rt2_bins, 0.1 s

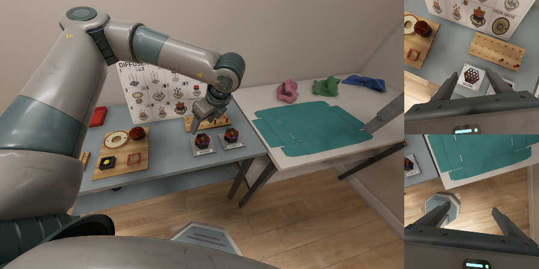R 446 -434 265, 0 0 -100, 0 -100 0, 128. L 512 87 123, 21 29 -93, 81 -59 0, 85. Base. Head 11 49. Camera 131 13 512, 65 12 -75, 19 -98 0

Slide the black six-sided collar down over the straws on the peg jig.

0 128 128 128 128 128 128 0 129 128 133 128 128 128 85 128 128 128 128 128
